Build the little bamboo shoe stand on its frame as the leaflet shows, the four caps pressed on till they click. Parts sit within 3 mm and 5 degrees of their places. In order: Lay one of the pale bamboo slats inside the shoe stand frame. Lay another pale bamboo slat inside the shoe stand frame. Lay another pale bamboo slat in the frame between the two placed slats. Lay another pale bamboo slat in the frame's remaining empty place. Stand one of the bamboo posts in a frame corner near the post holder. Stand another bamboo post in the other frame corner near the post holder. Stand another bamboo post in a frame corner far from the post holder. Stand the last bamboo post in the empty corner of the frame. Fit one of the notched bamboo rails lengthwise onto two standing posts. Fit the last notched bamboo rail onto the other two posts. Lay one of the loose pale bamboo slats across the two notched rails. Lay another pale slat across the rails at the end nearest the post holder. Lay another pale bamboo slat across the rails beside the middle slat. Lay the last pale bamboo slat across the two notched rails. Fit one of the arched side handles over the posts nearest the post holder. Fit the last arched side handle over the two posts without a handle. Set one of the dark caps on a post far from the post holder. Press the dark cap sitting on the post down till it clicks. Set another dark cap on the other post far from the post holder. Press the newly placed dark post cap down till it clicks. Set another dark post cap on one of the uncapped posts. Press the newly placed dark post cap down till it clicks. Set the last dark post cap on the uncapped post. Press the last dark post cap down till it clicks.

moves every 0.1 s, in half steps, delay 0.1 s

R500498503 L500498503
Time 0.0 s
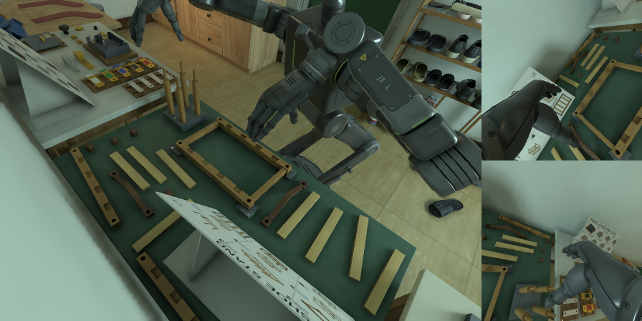C549 R450577426500600500408500461096t515488623i521606624m504606625r487607622l472604602e475568504 L527594360500600500592500539096t515512623i521394624m504394625r487393622l472396602e603580322

hold
Ri501500500r500489501l500498501
R503498503i502500500m501500500r500458494l502476507
Rm502500500r502437467l506446496 L503496503
Rm502500500r503449447l507439468
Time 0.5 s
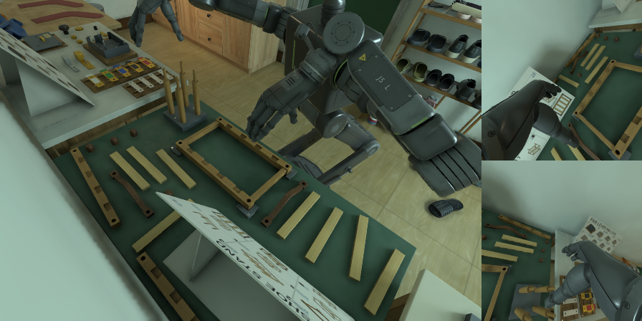C549 R450578426500600500408500461096t515488623i522605624m504606625r487578620l473590608e475568504 L527594360500600500592500539096t515512623i521394624m504394625r487393622l472396602e603580322

Ri501500500r502476456l505461455
Rr501496479l501489465
Rl500501483
Rr500500498
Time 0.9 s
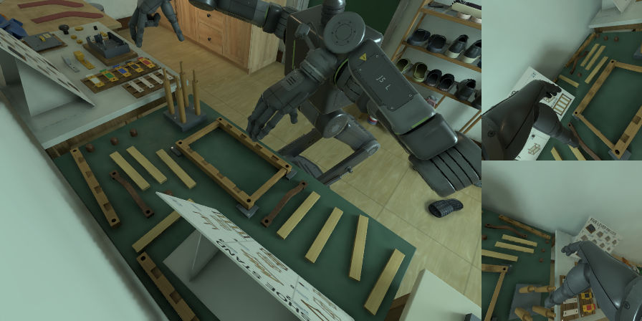C549 R451578426500600500408500461096t515488623i524605624m506606625r490539571l478539564e475568504 L527594360500600500592500539096t515512623i521394624m504394625r487393622l472396602e603580322

Rr500501496l501500497
R503500500496500499500
R508502494492500494500r500500498
R516506490486500489500r500500499e499504507
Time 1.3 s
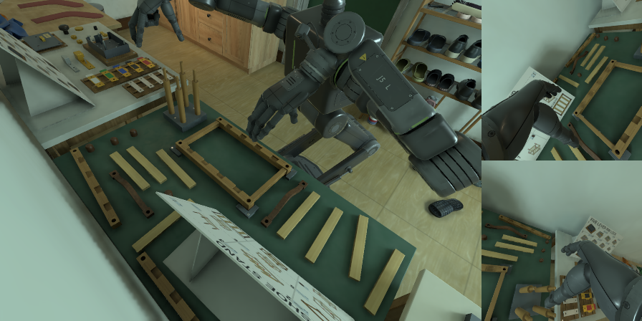C549 R451578425501600499408500461096t515488623i524605624m506606625r490540567l479539560e474569504 L527594360500600500592500539096t515512623i521394624m504394625r487393622l472396602e603580322

R521508484482500484500e499506513
R527508482476502479500e497510514
R535510476472502472500e497512517
R541508473466504463500e497514523
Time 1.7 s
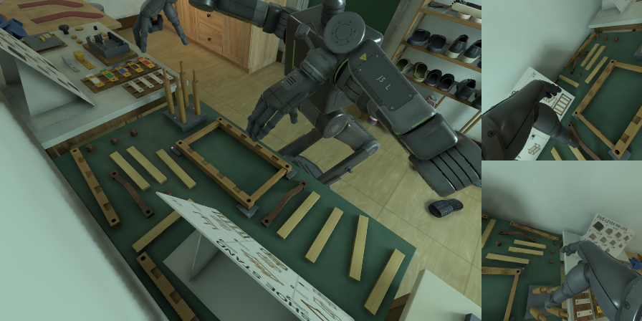C549 R456580421513598485408506461096t515488623i524605624m506606625r490540566l479539560e474571507 L527594360500600500592500539096t515512623i521394624m504394625r487393622l472396602e603580322

R549504470463506458500e497516523
R558498470460508449500e497520525
R564490473457510441500e499518533
R568480477456514431500e499522535
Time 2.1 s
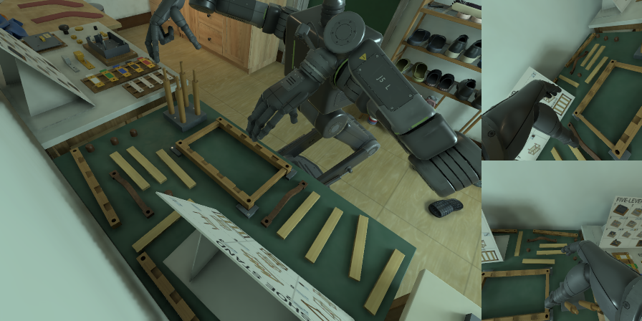C549 R467580413540582460411525461096t515488623i524605624m506606625r490540566l479539560e474574513 L527594360500600500592500539096t515512623i521394624m504394625r487393622l472396602e603580322

R569468481457516421500e500526537
R568456486459518411500e501524538
R561442493462520403500e503526540
R551434503467522391500e503532540
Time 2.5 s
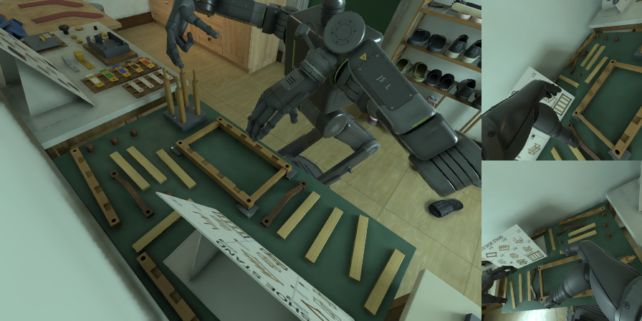C549 R482571408568535435430559459096t515488623i524605624m506606625r490540566l479539560e474578520 L527594360500600500592500539096t515512623i521394624m504394625r487393622l472396602e603580322

R535424510470522383500e506530542
R518422518476522374500e509528545
R497420525480522367500e511526551
R477426531484518360500e511528545
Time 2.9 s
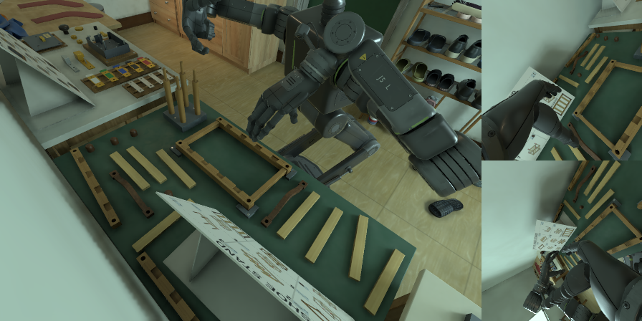C549 R487554409556467424486587452096t515488623i524605624m506606625r490540566l479539560e476584529 L527594360500600500592500539096t515512623i521394624m504394625r487393622l472396602e603580322

R466434528486514361500e511522540
R466442517487508366500e507516524
R469450503487504374500e503506508
R466468492491504378500e499506499
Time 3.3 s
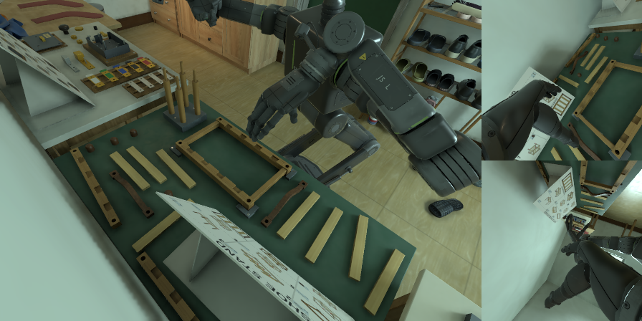C549 R479540414497432426556560443096t515488623i524605624m506606625r490540566l479539560e477586535 L527594360500600500592500539096t515512623i521394624m504394625r487393622l472396602e603580322

R462490487497504381500e499498496
R460518486503506384500 L501500501
R459544487508508384500
R465566487513510385500
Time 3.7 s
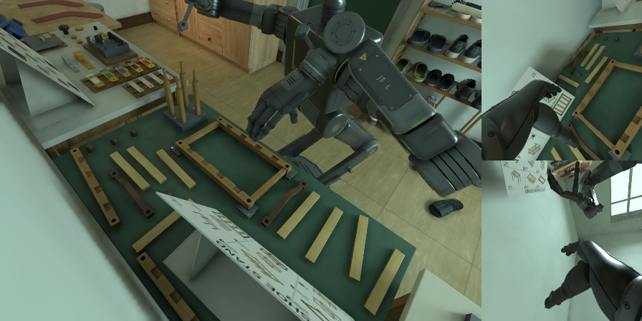C549 R468541411445457428579499439096t515488623i524605624m506606625r490540566l479539560e477585534 L527594360500600500592500539096t515512623i521394624m504394625r487393622l472396602e603580322

R476586490517510390500e497504494
R489600494522512395500e497504494
R501614501527514400500
R517616508531516407500
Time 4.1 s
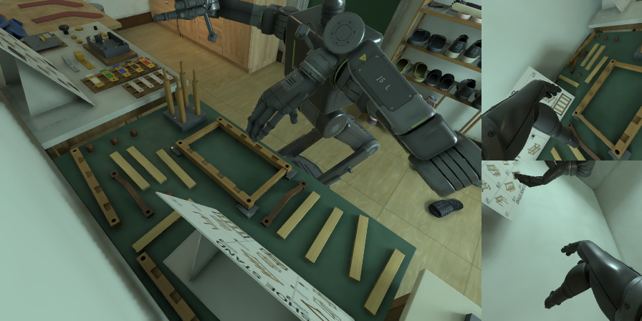C549 R463562409429518432555454430096t515488623i524605624m506606625r490540566l479539560e477585533 L527594360500600500592500539096t515512623i521394624m504394625r487393622l472396602e603580322

R530620515535516411500
R540612525537516421500
R548610534538518425500
R551598539538518436500
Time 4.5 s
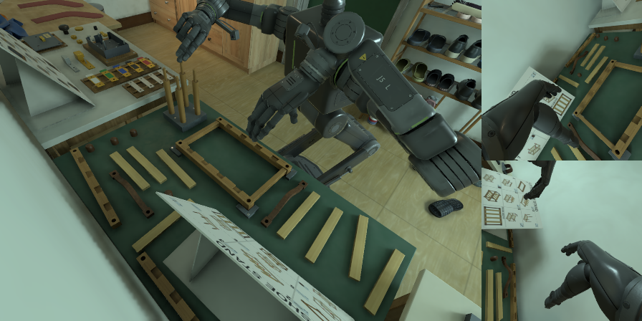C549 R470588413449570450516451414096t515488623i524605624m506606625r490540566l479539560e476584532 L527594360500600500592500539096t515512623i521394624m504394625r487393622l472396602e603580322

R554586542537516443500
R557574545537514449500
R552562547534512458500
R548550545532512465500
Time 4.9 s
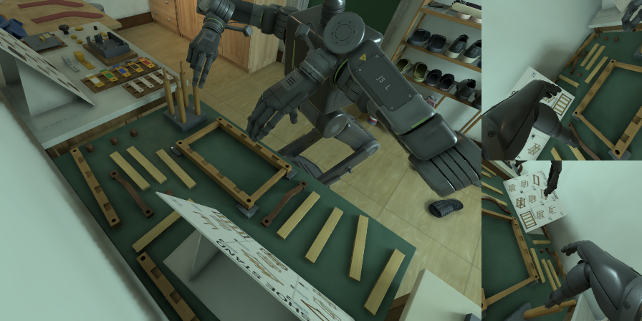C549 R482606422478594476490473404096t515488623i524605624m506606625r490540566l479539560e476584532 L527594360500600500592500539096t515512623i521394624m504394625r487393622l472396602e603580322

R543542542528510472500
R537532537524508476500
R527522530518506482500
R521514521514504489500
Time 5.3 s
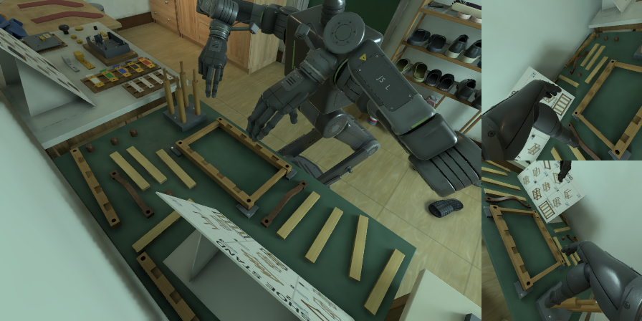C549 R490615431496600495480494402096t515488623i524605624m506606625r490540566l479539560e476583532 L527594360500600500592500539096t515512623i521394624m504394625r487393622l472396602e603580322

R513506513508502494500
R507502507
hold
hold
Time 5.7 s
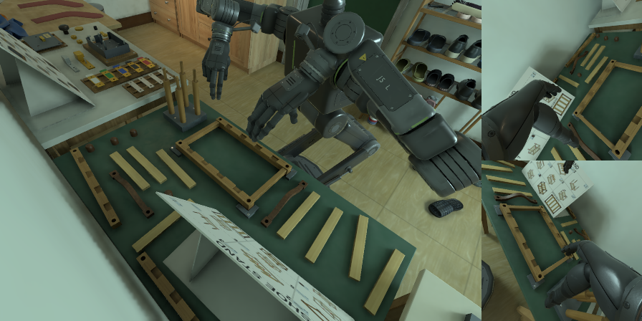C549 R493617433500600500479500402096t515488623i524605624m506606625r490540566l479539560e476583531 L527594360500600500592500539096t515512623i521394624m504394625r487393622l472396602e603580322

hold
hold
hold
R500496503
hold
hold
R503498503
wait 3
Li501500500r500507501l500501501
Li502500500m501500500r500533498l502518507
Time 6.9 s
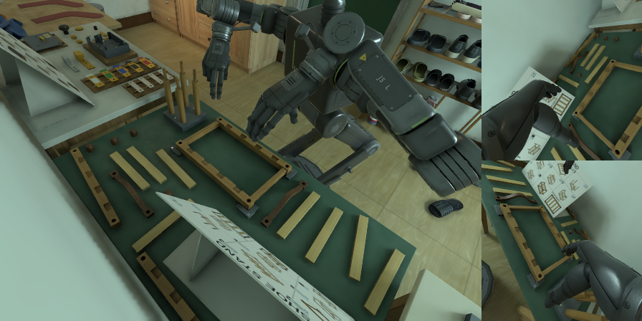C549 R493616433500600500479500402096t515488623i524605624m506606625r490540566l479539560e476583532 L527594360500600500592500539096t515512623i521394624m504394625r487393622l472396602e603580322

Lm502500500r501561474l505549500
Li502500500r502555453l507563474
Lr500531450l504544454
Ll501515461
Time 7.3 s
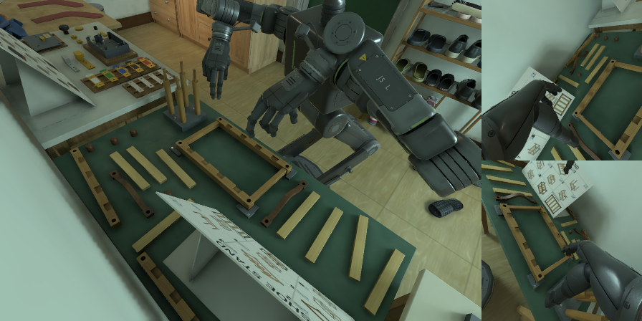C549 R493616433500600500479500402096t515488623i524605624m506606625r490540566l479539560e476583532 L527594360500600500592500539096t515512623i523395624m506394625r488458587l478456592e603580322

Lr501501491l500501482
Lr501500498l501500494
Lr501500498l501500496 B500501502
B502503510
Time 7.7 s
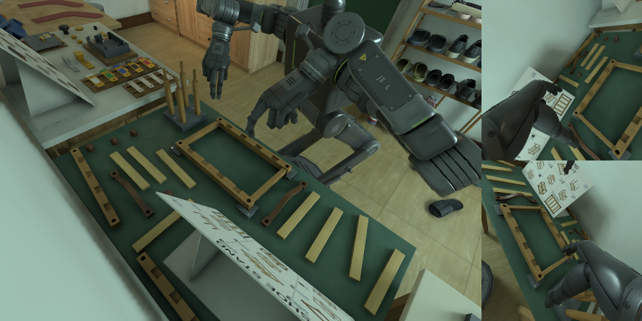C549 R493616433500600500479500402096t515488623i524605624m506606625r490540566l479539560e476583531 L527594360500600500592500539096t515512623i524395624m506394625r490460569l478462562e603580322

Lr500500498 B504507521
B506511534
B507515544
B509519556
